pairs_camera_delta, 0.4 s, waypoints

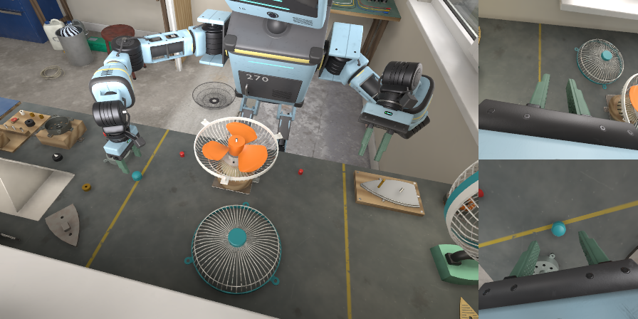R -365 7 902, -1 66 75, -27 73 -64, 68. L 340 -14 690, -33 94 11, -91 -35 25, 30. Base. Camera 797, 4 -65 -76

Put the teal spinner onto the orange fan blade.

R: position x=-3 y=+10 z=+11 rotation rx=+0.4 ry=+0.2 rz=+3.2 | L: position x=+0 y=+0 z=+0 rotation rx=-0.1 ry=+0.6 rz=+0.3 | base forward=+0 left=+0 turn_left=+0.0
